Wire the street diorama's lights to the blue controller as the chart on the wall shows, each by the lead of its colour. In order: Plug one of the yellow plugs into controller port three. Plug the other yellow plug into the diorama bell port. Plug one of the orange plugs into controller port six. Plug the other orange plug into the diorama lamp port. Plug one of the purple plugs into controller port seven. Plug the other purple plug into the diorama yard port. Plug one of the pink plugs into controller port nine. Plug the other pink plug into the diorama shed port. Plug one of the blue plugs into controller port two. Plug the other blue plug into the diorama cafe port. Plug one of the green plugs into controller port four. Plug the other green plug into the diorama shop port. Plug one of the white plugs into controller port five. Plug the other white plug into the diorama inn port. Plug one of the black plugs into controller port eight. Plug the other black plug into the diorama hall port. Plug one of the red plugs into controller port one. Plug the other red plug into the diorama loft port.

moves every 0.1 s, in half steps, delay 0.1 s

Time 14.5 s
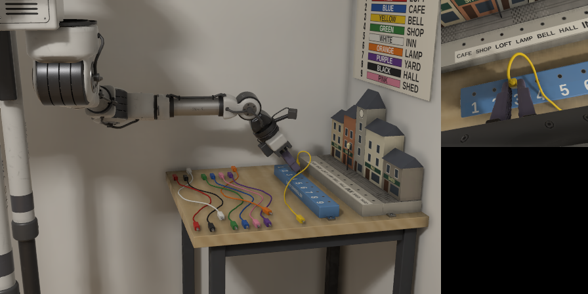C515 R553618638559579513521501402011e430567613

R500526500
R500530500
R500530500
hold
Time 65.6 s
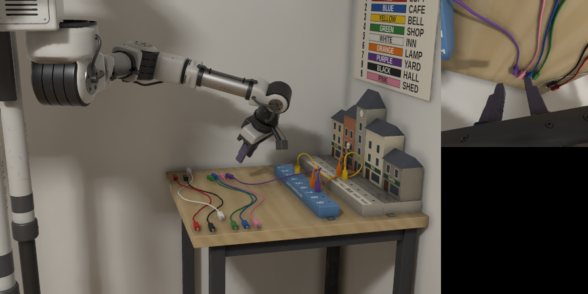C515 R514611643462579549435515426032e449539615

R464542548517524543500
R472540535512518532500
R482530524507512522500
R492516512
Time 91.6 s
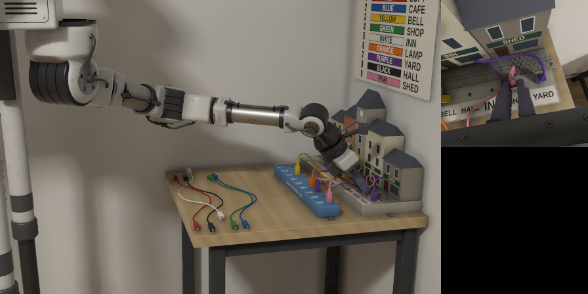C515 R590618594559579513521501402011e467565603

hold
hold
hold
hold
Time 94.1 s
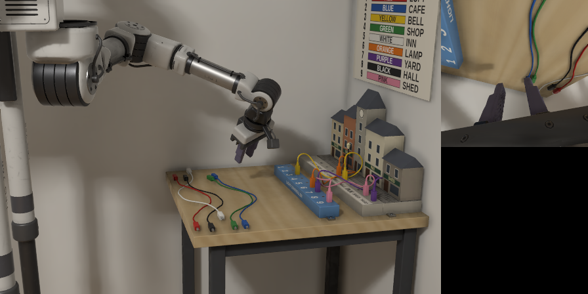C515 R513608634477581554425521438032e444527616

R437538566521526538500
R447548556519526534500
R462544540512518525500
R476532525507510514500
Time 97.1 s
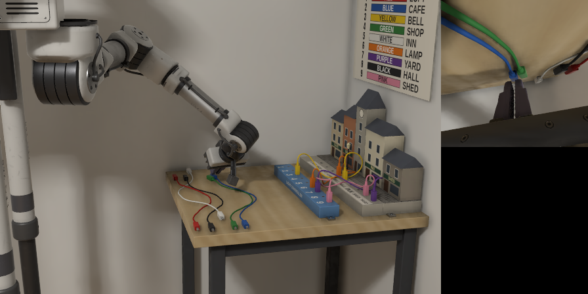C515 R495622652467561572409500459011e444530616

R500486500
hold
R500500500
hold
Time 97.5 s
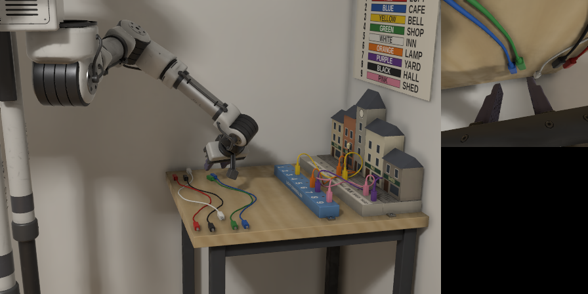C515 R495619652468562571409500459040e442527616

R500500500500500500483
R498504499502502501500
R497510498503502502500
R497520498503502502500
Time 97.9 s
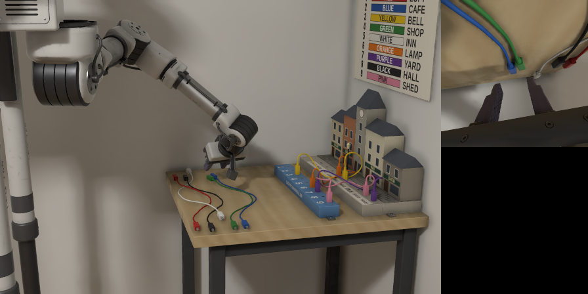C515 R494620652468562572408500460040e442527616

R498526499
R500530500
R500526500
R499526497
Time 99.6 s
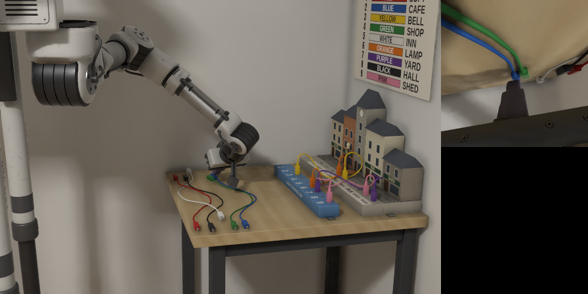C515 R496623653468560573408500460000e445531616

R516502508
R509496504
R503486502500500500532
R500480500
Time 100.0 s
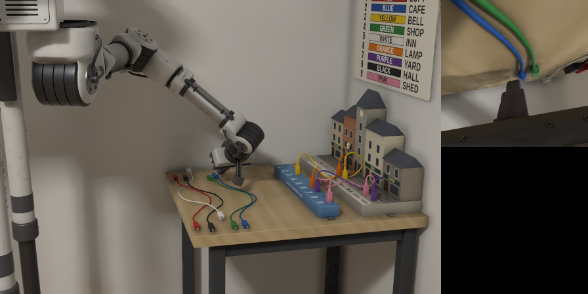C515 R499623654468561573408500460000e447532615

R500484500
R500490500
R500492500
hold
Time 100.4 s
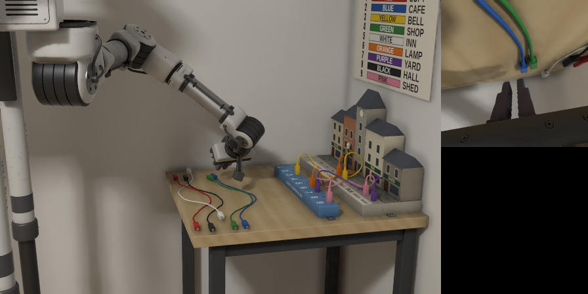C515 R499620654468561573408500460017e446530615

hold
hold
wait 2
R483504511481502492486e462484506
R469510522462502485500
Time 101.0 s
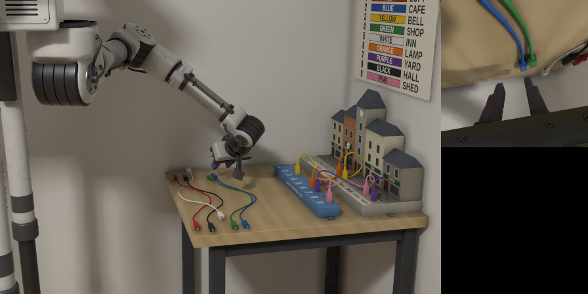C515 R499619654468561573408500460032e446529615

R464516526455502480500
R471524519459504483500
R483528511474504488500
R494530506
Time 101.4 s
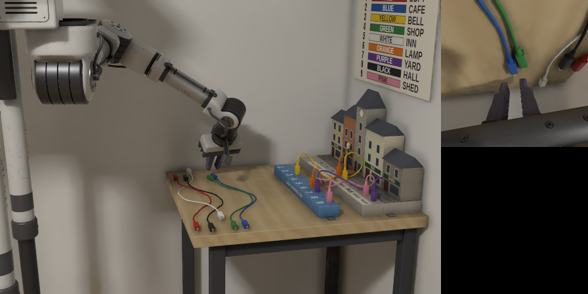C515 R492623658478582552408499462018e429528618

R499520502498500499500
R500508500500500500482
hold
hold
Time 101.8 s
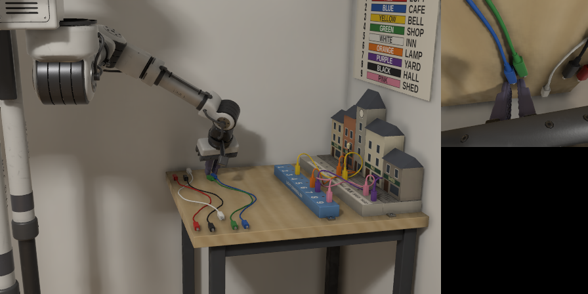C515 R492627659480585549407500463005e427530618

hold
hold
R505500503
R510500507
R517500511
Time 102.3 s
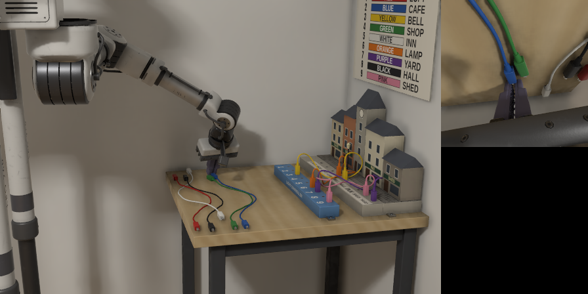C515 R492627659480585549407500463004e427530618

R520498513
R520498513
R515498510
R508498505
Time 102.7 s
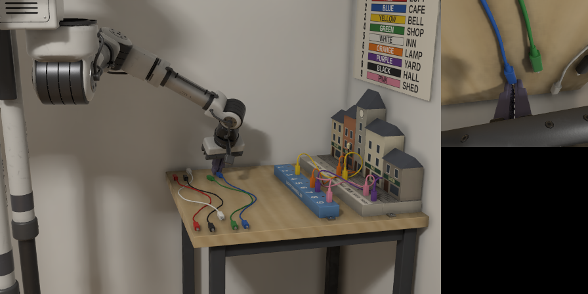C515 R496627662480585549407500462004e431532618

R503500502500500500522
hold
hold
hold
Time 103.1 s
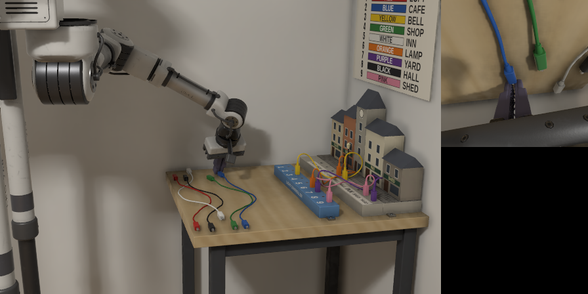C515 R497627663480585549407500463004e432532618

hold
hold
R501498498502500501506
R502484497508500503500e511480498
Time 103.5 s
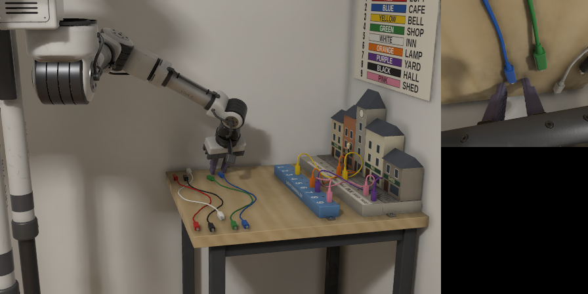C515 R497627662480585549407500462031e432532618

R502472494514500507500e517474497
R505470484526500512500e532478495
R509478475534498513500
R513484473536498514500
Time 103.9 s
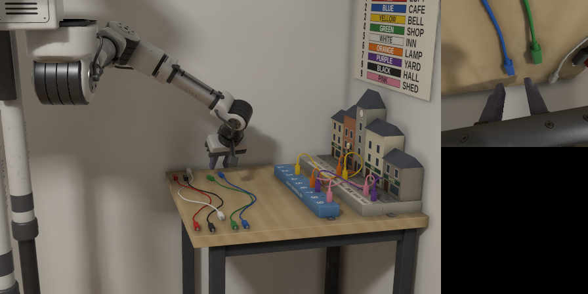C515 R498621660475575561407500463032e436528617

R511488476532500514500
R505494484521500509500
hold
hold
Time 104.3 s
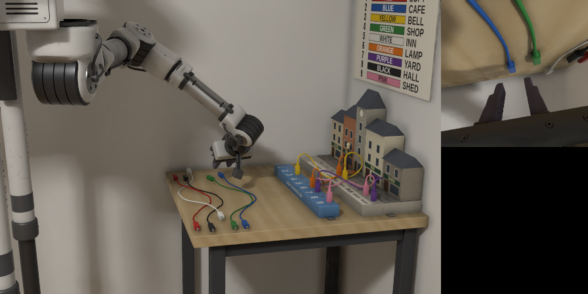C515 R500619656470560574407500462032e446529615

hold
R500510500499504502487
R500520500499506502500
R499524497500508500500
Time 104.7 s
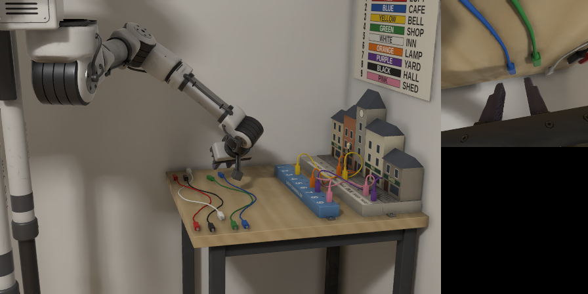C515 R500620656471560574407499464031e446529615

R500522500500508500500e491520503
R498522499e488526504
R500520500e491528506
R500512500e494518506
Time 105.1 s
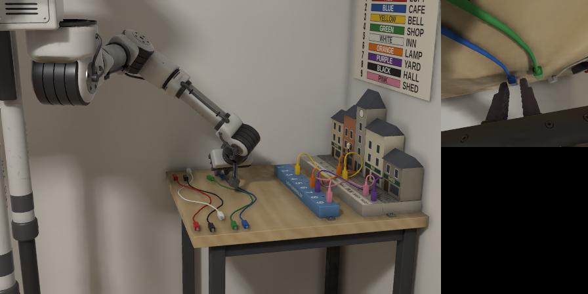C515 R499625656473560575405499467019e444533616

R500506500
hold
hold
R500502500498500499481
hold
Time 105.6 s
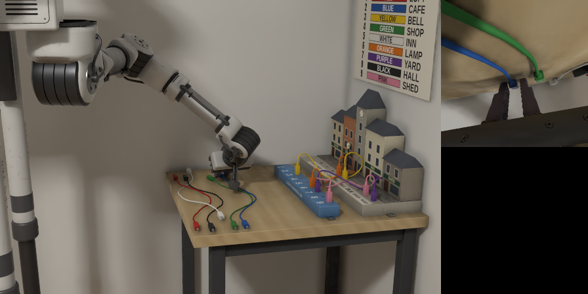C515 R499626656473560575405499467019e444536616

hold
hold
hold
hold
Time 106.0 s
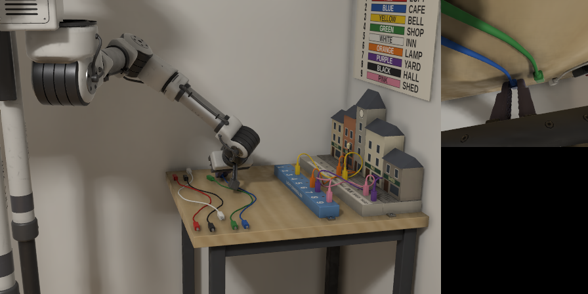C515 R499626656474561575405499467011e444536616

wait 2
R503476499497496493500
R506450499493490486500
R516440498488482475500
R529446493481474466500
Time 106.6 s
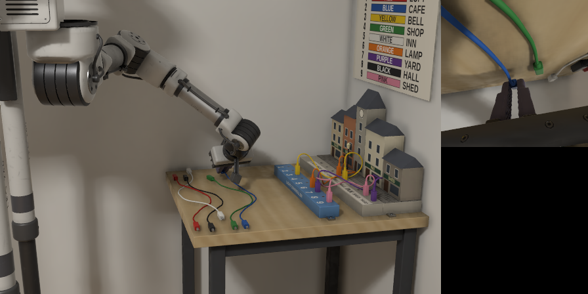C515 R500621656474564573407503464011e441533617

R541458489478470461500
R548470486478470461500e492502502
R553478485478470461500e494508501
R553480485479470460500e492516502
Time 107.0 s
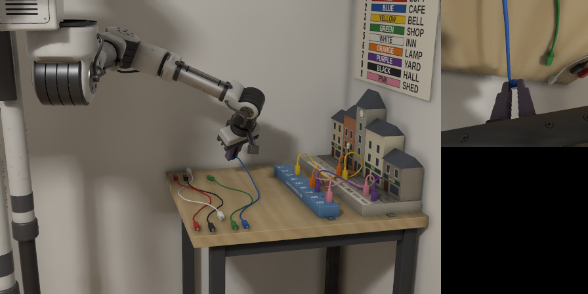C515 R508612653480580557420520444011e436531617

R551484484479470460500e492520502
R550482485479470460500
R551484484478472461500
R550484485478472461500
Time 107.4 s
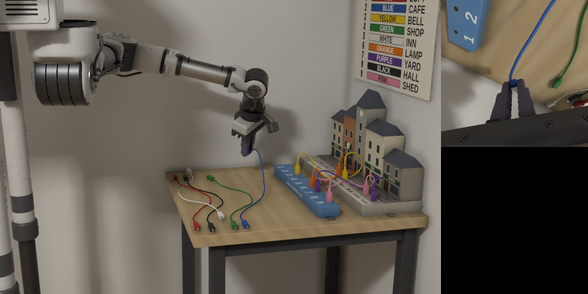C515 R520608649495592540442530424011e435535618

R550484485480470461500
R548484486480470461500
R548488486479470460500
R550490490478470461500e485534497
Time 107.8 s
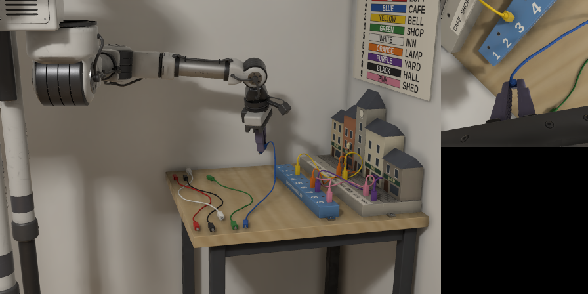C515 R530605646515595526470529409011e433541618

R551494495478470461500e491536496
R549498501479470460500e489544495
R548506507479470460500e488552492
R547510512480472461500
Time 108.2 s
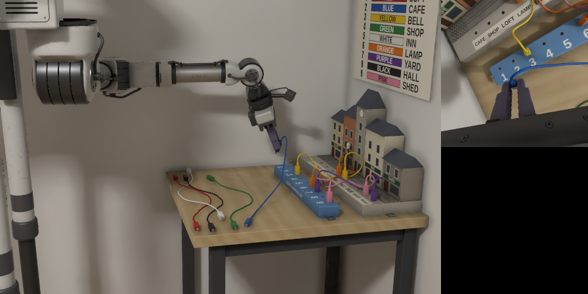C515 R541603645538591516499518402011e431550617

R543522514483476465500
R537534513485480471500
R523536508492488483500
R509534501
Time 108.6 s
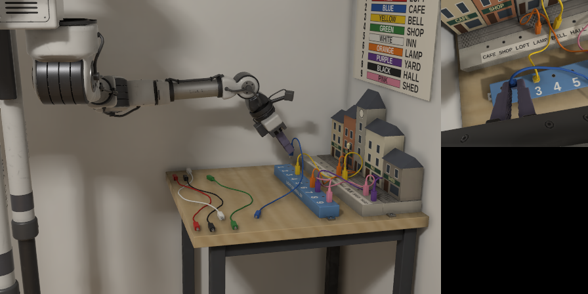C515 R551608647557581513520502402011e430562615

R501520498
R500508500
hold
hold
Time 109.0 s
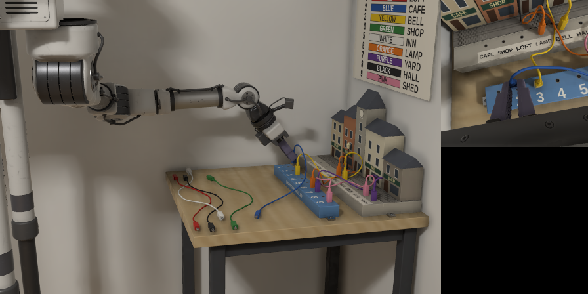C515 R552613647559580513522500402011e431565613

R497508498
R495516497
R497520498e497502501
R499518497e500502500
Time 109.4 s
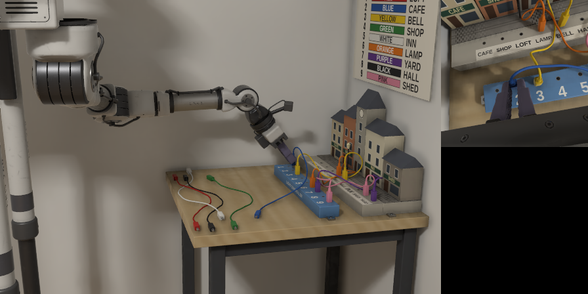C515 R551615647559580513521500402011e430566613

R500518500
R500522500
R500526500
R500530500
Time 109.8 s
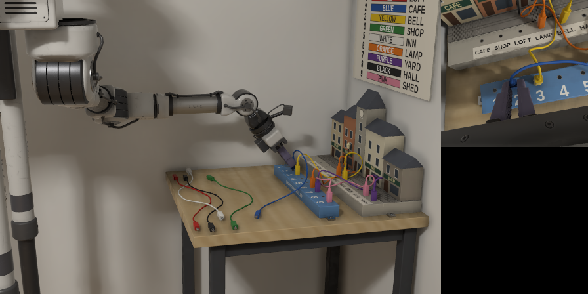C515 R551617647560579514521500402011e430567613

hold
hold
R498512499
R498504499498500506510
R498502499
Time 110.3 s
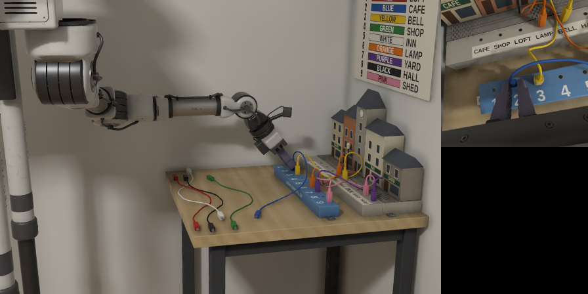C515 R551618647560579514521500402011e430568612

hold
R500500500
R498494499500500500500
R483476496
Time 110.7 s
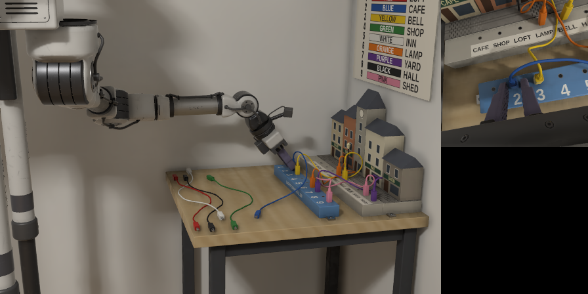C515 R551619647559580513522500402021e430568613

R467458492499498502500
R454444486491492511500e468462512
R452442475480486520511e483448515
R454454458471480529500e500446514
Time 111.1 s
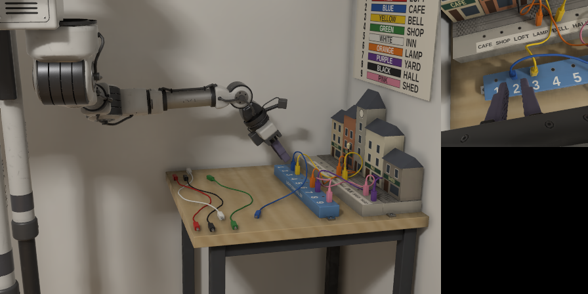C515 R545611645556582513524498403021e425564614

R460472438466476533500e517456511
R468492424464476536500e527470506
R474504419464476536500e538480504
R479512419464474536500e540490500
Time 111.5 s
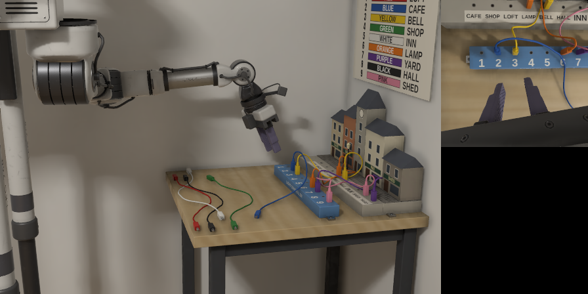C515 R536604633535594500542485410032e427555616

R480512417463474535500e546494499
R480512417463474535500
R481510420464474536500
R481510420464476536500
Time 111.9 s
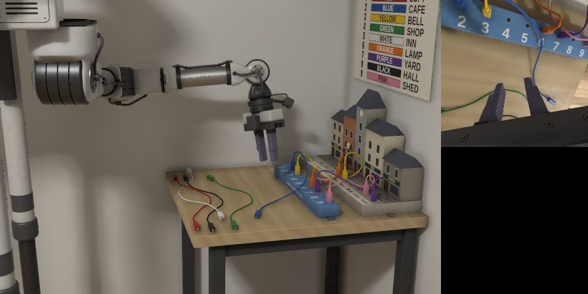C515 R531606616512597479563477426032e435553616

R482510421464476536500
R482512421464476536500e528520490
R481514423465474535500e518524490
R483518424465474535500e515534488
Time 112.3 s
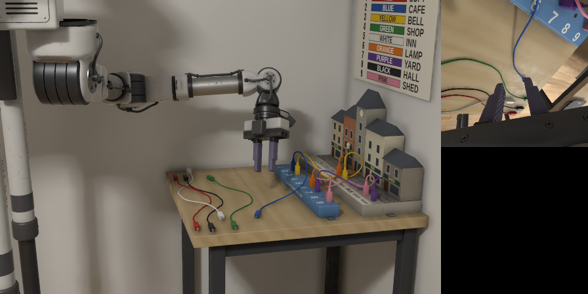C515 R527608599492589455581480446032e442558614

R483524427463476535500e513544484
R486534434464476534500
R488542442466476533500
R491538456476482525500
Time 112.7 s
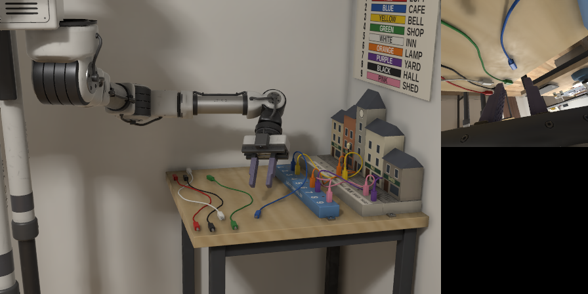C515 R524613583482571431594491466032e445566611

R494528470485490516500
R495516485493496507500
hold
hold
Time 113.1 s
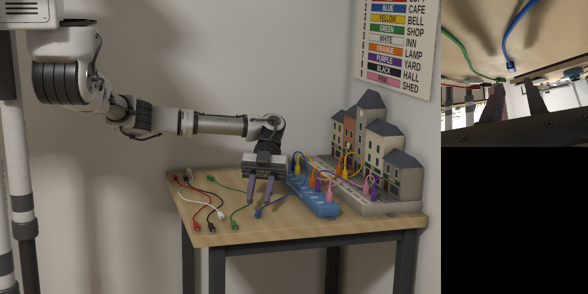C515 R522620576480558421597501476032e445574608

hold
R503508502501500498487
R502518504504500498500
R502524504
R502524501504500498500
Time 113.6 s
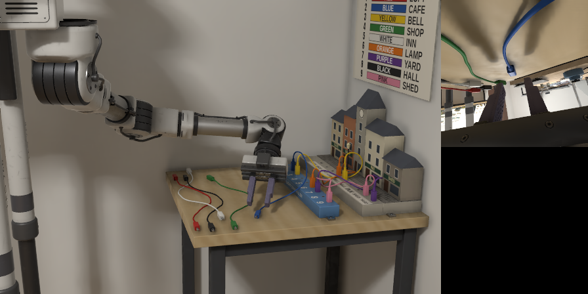C515 R522622577480559422597500476029e446574608

R502522501
R500518500
R500512500
hold
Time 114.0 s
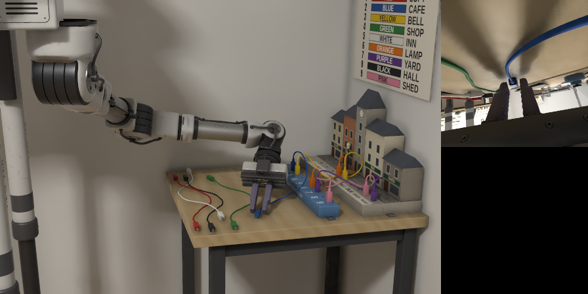C515 R523626577481561423597500476019e446576607

R500502500
R500502500500500500481
hold
hold
